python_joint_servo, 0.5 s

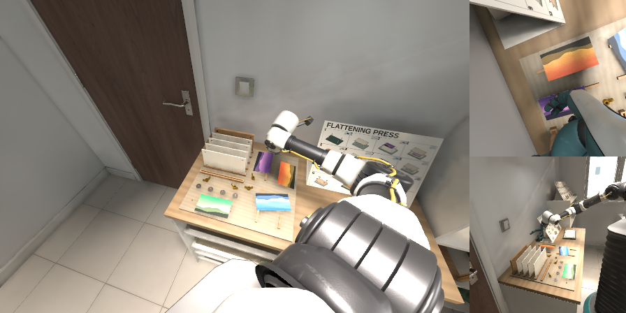R joints -8 64 100 41 -70 -143, 428 -612 154, 77 -44 -46, -47 10 -88, 72, tips 15 3 124, 24 90 125, 6 91 125, -10 40 66, -21 40 59. Torso joints 424. Base. Head -40 46. Camera 54 -61 707, 53 -44 -73, -64 -77 0
arm.servo_j([-0.135, 1.112, 1.739, 0.717, -1.223, -2.489])
arm.gripper.move(0.072)
arm.move_thumb(0.015, 0.003, 0.124)
arm.move_index(0.024, 0.090, 0.125)
arm.move_middle(0.006, 0.091, 0.125)
arm.move_ring(-0.010, 0.040, 0.066)
arm.move_little(-0.021, 0.040, 0.059)
torso.move(0.424)
base.move(0.000, 0.000, 0.000)
head.move(-0.698, 0.804)

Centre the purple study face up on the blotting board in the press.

arm.servo_j([-0.139, 1.116, 1.742, 0.718, -1.220, -2.486])
arm.move_middle(0.006, 0.090, 0.125)
arm.move_little(-0.022, 0.040, 0.059)
base.move(0.006, -0.016, 0.075)
